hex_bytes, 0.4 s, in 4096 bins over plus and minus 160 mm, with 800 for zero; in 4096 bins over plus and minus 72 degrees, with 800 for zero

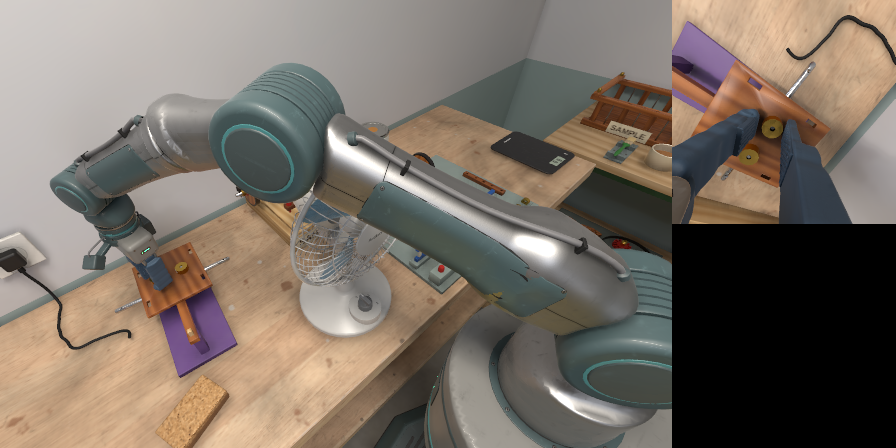R -414 547 427, -9 99 7, -81 -11 57, 32. Base. Camera 658, -3 70 71, 100 4 0

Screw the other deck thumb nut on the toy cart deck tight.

88B7C880E8028AE28AA3C800800800
